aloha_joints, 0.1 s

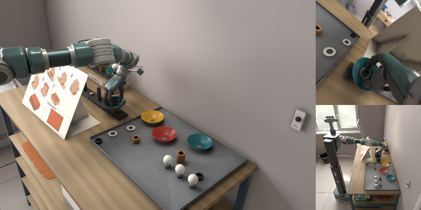R joints 21 91 -53 55 -50 96 31, 247 -613 72, 0 1 -100, -27 96 1, 41, tips 15 18 125, 23 74 126, 6 75 125, -10 40 66, -21 39 59. Torso joints 788. Base. Camera -910 -245 787, 76 -39 -52, -44 -90 3
[0.361, 1.581, -0.919, 0.965, -0.866, 1.675, 0.544, 0.43, 0.015, 0.018, 0.125, 0.023, 0.074, 0.126, 0.006, 0.075, 0.125, -0.010, 0.040, 0.066, -0.021, 0.039, 0.059, 0.788, 0.000, 0.000, 0.000]

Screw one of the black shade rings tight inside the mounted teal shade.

[0.358, 1.584, -0.922, 0.968, -0.861, 1.674, 0.542, 0.28, 0.015, 0.027, 0.125, 0.023, 0.067, 0.126, 0.006, 0.068, 0.126, -0.010, 0.040, 0.067, -0.021, 0.039, 0.059, 0.788, 0.000, 0.000, 0.000]
